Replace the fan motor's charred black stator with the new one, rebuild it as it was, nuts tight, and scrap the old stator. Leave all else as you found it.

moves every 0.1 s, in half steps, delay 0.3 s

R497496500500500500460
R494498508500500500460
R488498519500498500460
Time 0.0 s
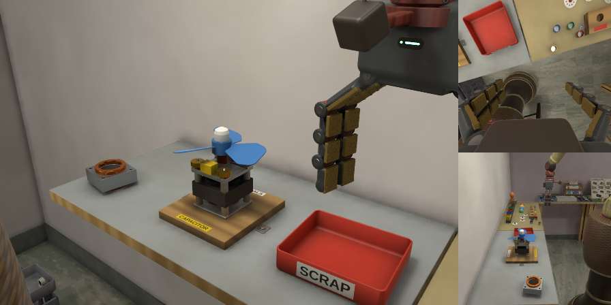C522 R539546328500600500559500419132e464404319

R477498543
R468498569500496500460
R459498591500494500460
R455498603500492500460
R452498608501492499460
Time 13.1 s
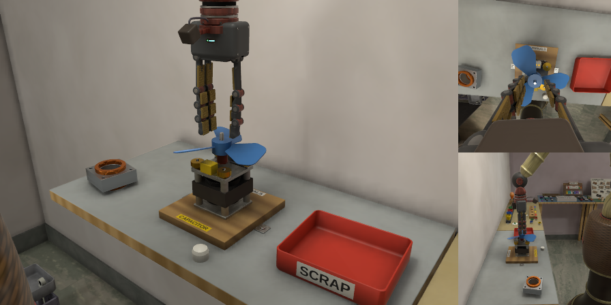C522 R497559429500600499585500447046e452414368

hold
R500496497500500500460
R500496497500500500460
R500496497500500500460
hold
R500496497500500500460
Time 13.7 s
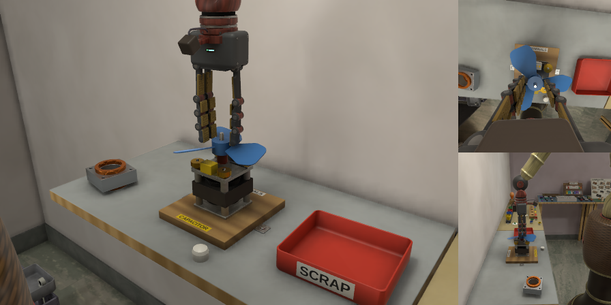C522 R497561429500600500585500447046e453416369

R497498497
hold
hold
hold
hold
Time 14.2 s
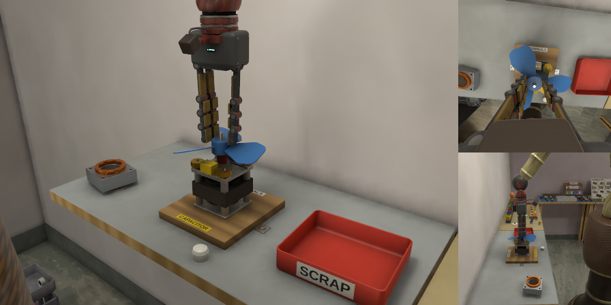C522 R497561429500600500585500447036e453416370

R499492499
R499484499
R500472497
R500462497
R500456497
R500456497
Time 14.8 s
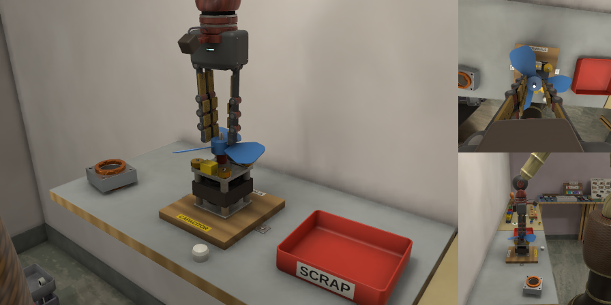C522 R497561429500600500585500447035e453416369

R500458497
R501466499
R500478497
hold
hold
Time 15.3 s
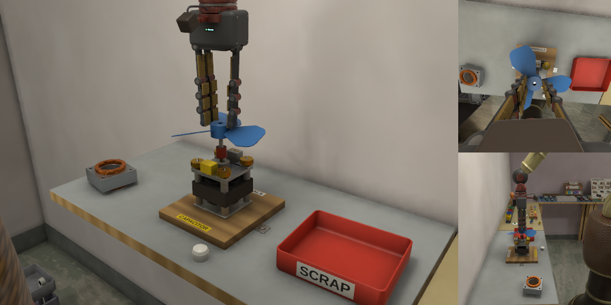C522 R497552428500600500585500447035e450412366

hold
hold
R497488503
R494478511
R483474537
R473482562
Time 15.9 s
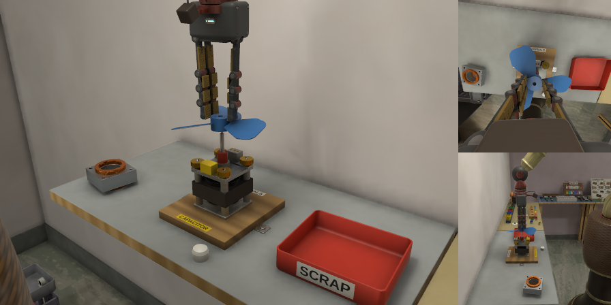C522 R497550429500600500585500447035e450411365

R463494587
R458506597
R457514601
R458516600
R460522596
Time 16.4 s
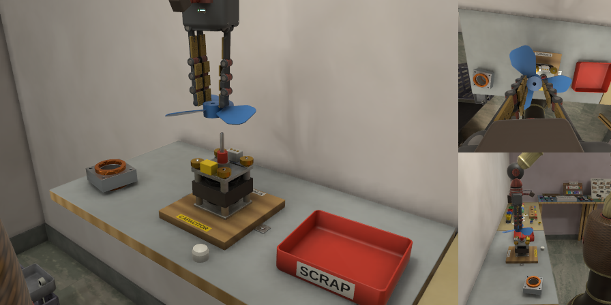C522 R492546440500600500585500447035e448412371

R459534591
R462550586
R466564579
R473580565
R479590551
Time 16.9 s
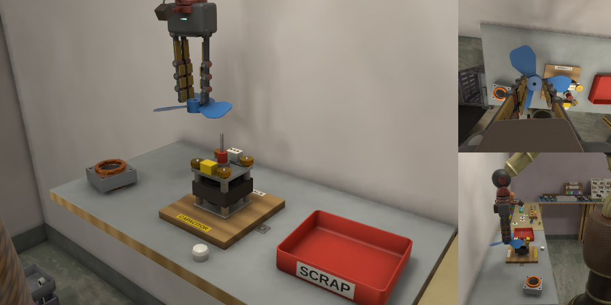C522 R482552466500600499585500447035e445424387

R486600532
R489602518
R495596507
R499582499
R502556496
